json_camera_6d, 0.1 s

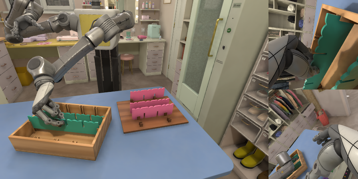R -549 -310 764, 67 67 -32, -72 49 -48, 104, tips 9 -10 133, 25 112 135, 7 113 135, -11 113 131. L -276 119 544, 64 73 24, 18 -44 88, 1, tips 17 -41 134, 25 -58 136, 7 -58 135, -12 -47 60. Base. Camera 454, 1 -87 -49
{"right": {"position": [-0.549, -0.310, 0.764], "rotation": [0.170, -0.555, -0.814, -0.724, 0.490, -0.485], "gripper": 0.104, "thumb": [0.009, -0.010, 0.133], "index": [0.025, 0.112, 0.135], "middle": [0.007, 0.113, 0.135], "ring": [-0.011, 0.113, 0.131]}, "left": {"position": [-0.276, 0.119, 0.544], "rotation": [-0.749, 0.522, 0.407, 0.176, -0.437, 0.882], "gripper": 0.001, "thumb": [0.017, -0.041, 0.134], "index": [0.025, -0.058, 0.136], "middle": [0.007, -0.058, 0.135], "ring": [-0.012, -0.047, 0.060]}, "base": [0.000, 0.000, 0.000]}

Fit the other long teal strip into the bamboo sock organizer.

{"right": {"position": [-0.549, -0.310, 0.764], "rotation": [0.169, -0.555, -0.814, -0.724, 0.491, -0.485], "gripper": 0.104, "thumb": [0.009, -0.010, 0.133], "index": [0.025, 0.112, 0.135], "middle": [0.007, 0.113, 0.135], "ring": [-0.011, 0.113, 0.131]}, "left": {"position": [-0.276, 0.133, 0.552], "rotation": [-0.751, 0.520, 0.408, 0.180, -0.434, 0.883], "gripper": 0.000, "thumb": [0.015, -0.051, 0.130], "index": [0.024, -0.052, 0.134], "middle": [0.007, -0.053, 0.132], "ring": [-0.011, -0.046, 0.060]}, "base": [0.000, 0.000, 0.000]}
